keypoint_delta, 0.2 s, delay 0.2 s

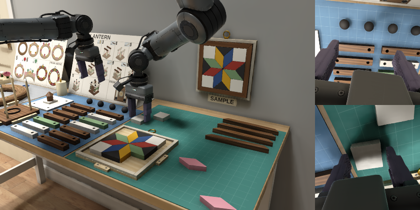R -68 394 935, 0 100 0, 79 0 -62, 62. L -264 279 1076, 10 99 13, 79 0 -62, 94. Base. Camera 1219, 0 35 94, 100 1 0

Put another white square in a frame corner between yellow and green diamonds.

R500500500522500482477500518
